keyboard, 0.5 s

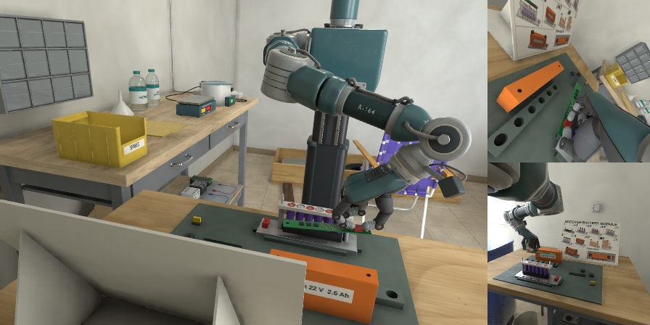R 227 329 541, 2 98 19, -99 0 14, 4, tips 18 32 107, 19 59 108, 6 44 64, -10 41 57, -21 41 52. Base. Camera 1250, 1 35 94, 100 -4 0

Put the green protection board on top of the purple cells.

> a13 r6 w15 k2 q20 x4 ring 0 2 -1 little -1 2 0
